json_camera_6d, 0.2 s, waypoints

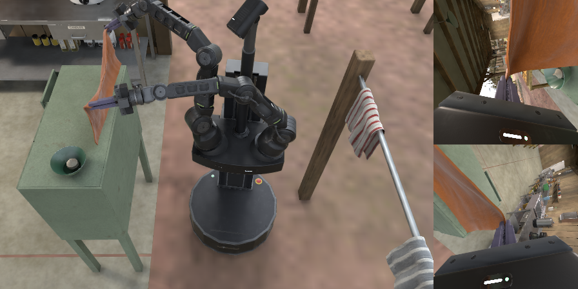R -499 -537 1661, -81 21 55, -53 -66 -53, 3. L -472 -148 1368, -97 21 -13, 12 84 53, 3. Camera 2424, 1 -59 -81
{"right": {"position": [-0.499, -0.537, 1.661], "rotation": [-0.252, 0.724, -0.643, -0.534, -0.658, -0.531], "gripper": 0.003}, "left": {"position": [-0.472, -0.148, 1.368], "rotation": [-0.221, -0.495, 0.841, 0.117, 0.842, 0.526], "gripper": 0.003}}

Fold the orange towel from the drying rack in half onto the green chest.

{"right": {"position": [-0.500, -0.546, 1.665], "rotation": [-0.277, 0.727, -0.629, -0.527, -0.662, -0.533], "gripper": 0.000}, "left": {"position": [-0.479, -0.152, 1.371], "rotation": [-0.225, -0.503, 0.834, 0.108, 0.838, 0.534], "gripper": 0.000}}
